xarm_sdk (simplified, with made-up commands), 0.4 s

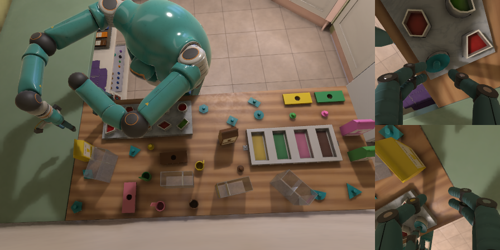R 559 -81 1000, 3 1 -100, 24 -97 0, 37, tips 0 -28 146, 12 27 147, -12 27 147. L 382 -53 945, -4 1 -100, 98 20 -3, 36, tips 0 27 145, 12 -26 146, -12 -26 146. Base. Camera 433 573 1841, -24 -27 -93, -64 77 -6
right.set_servo_cartesian([559.5, -81.0, 999.8, -179.8, -1.8, 13.9])
right.set_gripper_position(252)
right.move_thumb(0.0, -27.5, 145.5)
right.move_index(11.5, 26.7, 146.8)
right.move_middle(-11.5, 27.1, 146.7)
left.set_servo_cartesian([381.5, -53.1, 944.9, -178.1, -1.1, 101.7])
left.set_gripper_position(245)
left.move_thumb(0.0, 27.3, 145.2)
left.move_index(11.5, -26.4, 146.4)
left.move_middle(-11.5, -25.9, 146.3)
base.move(0.0, 0.0, 0.0)

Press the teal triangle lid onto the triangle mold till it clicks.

right.set_servo_cartesian([542.4, -65.8, 999.0, -179.5, -1.7, 18.6])
right.set_gripper_position(249)
right.move_thumb(0.0, -26.7, 145.1)
right.move_index(11.5, 26.8, 146.3)
right.move_middle(-11.5, 26.9, 146.7)
left.set_servo_cartesian([381.5, -18.6, 985.1, -178.2, -1.0, 89.7])
left.set_gripper_position(246)
left.move_thumb(0.0, 27.0, 145.3)
left.move_index(11.5, -27.3, 146.3)
left.move_middle(-11.5, -26.2, 146.2)
base.move(-0.1, 0.1, 0.0)
